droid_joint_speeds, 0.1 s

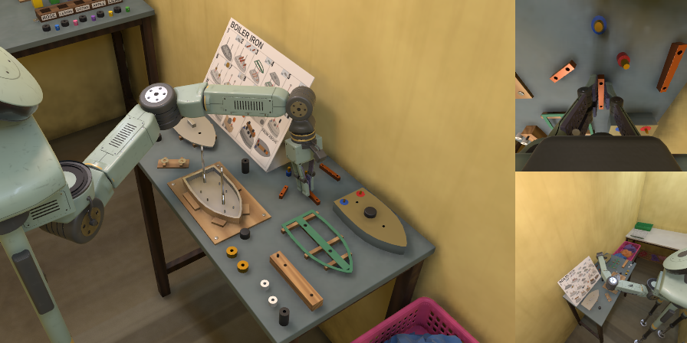R joints -33 103 87 78 69 87 47, 810 -122 23, -1 -21 -98, 100 -5 0, 9. Torso joints 573. Base. Camera 110 -929 1023, 41 62 -67, 83 -55 0

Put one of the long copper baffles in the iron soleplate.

[0.02, 0.03, -0.04, -0.06, -0.04, 0.07, 0.10, 0.94, 0.001, 0.000, 0.000, 0.00]
